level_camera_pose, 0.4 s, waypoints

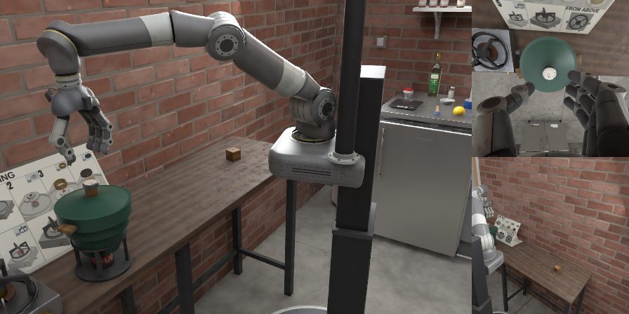R -413 393 1048, 3 100 4, 57 -5 82, 59, tips 0 -43 175, 30 40 178, 0 40 178, -30 40 178. Camera 762, -1 37 93, 100 2 0
R397598512503600504557495582059t500500500i500500500m500500500r500500500

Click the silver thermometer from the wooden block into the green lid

done
